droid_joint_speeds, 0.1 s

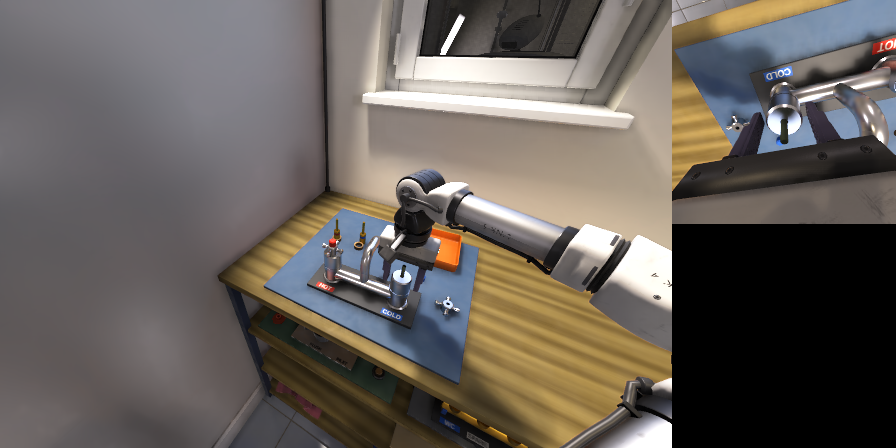R joints 64 110 -83 115 -70 88 66, 672 -24 98, 0 0 -100, 25 97 0, 59. Torso joints 498. Base. Camera 255 22 527, 79 20 -58, 25 -97 0

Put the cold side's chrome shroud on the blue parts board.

[0.01, 0.00, 0.01, 0.01, 0.00, 0.00, 0.00, 0.83, 0.000, 0.000, 0.000, 0.00]
